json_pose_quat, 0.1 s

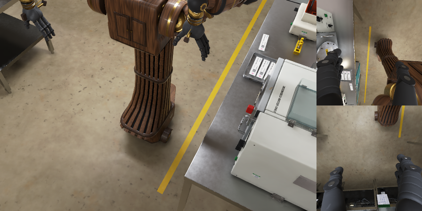R 435 -369 1290, 0 0 -100, 0 100 0, 126, tips 0 -75 145, 23 74 147, 0 74 147, -23 74 147. L 278 392 1394, 0 0 -100, 0 -100 0, 126, tips 0 76 145, 23 -74 147, 0 -74 147, -23 -74 147. Camera 1211 707 2291, -53 -26 -81, -47 88 2
{"right": {"position": [0.435, -0.369, 1.290], "rotation": [0.000, 0.000, 1.000, 0.001], "gripper": 0.126, "thumb": [0.000, -0.075, 0.145], "index": [0.023, 0.074, 0.147], "middle": [0.000, 0.074, 0.147], "ring": [-0.023, 0.074, 0.147]}, "left": {"position": [0.278, 0.392, 1.394], "rotation": [0.001, 1.000, 0.000, 0.000], "gripper": 0.126, "thumb": [0.000, 0.076, 0.145], "index": [0.023, -0.074, 0.147], "middle": [0.000, -0.074, 0.147], "ring": [-0.023, -0.074, 0.147]}}

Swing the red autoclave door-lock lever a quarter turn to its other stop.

{"right": {"position": [0.436, -0.369, 1.271]}, "left": {"position": [0.279, 0.392, 1.376], "rotation": [0.000, 1.000, 0.000, 0.000]}}
